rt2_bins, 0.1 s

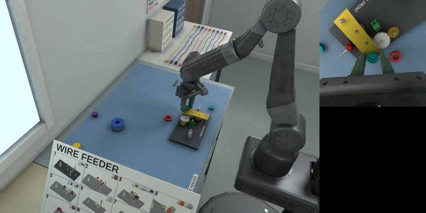R 456 -68 924, 0 0 -100, 53 85 0, 32. Base. Camera 253 843 1688, 26 -72 -64, -92 -39 7

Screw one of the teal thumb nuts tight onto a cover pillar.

0 128 128 128 128 128 128 209 128 128 128
